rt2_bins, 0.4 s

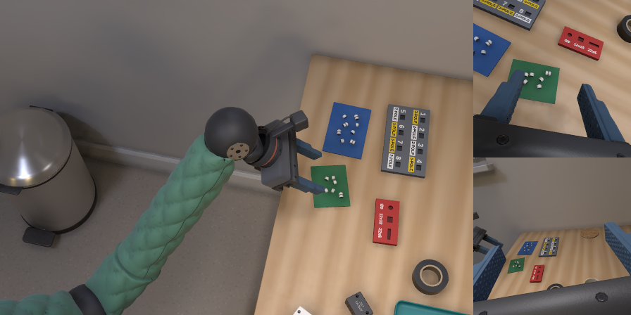R 908 -59 333, 41 91 -7, 91 -40 6, 110. L 818 372 115, 66 -25 -71, -35 -94 0, 60. Camera 511 -98 1230, 15 44 -89, 93 -37 -3

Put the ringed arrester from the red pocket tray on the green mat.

1 128 128 128 128 128 128 0 128 128 128 128 128 128 116
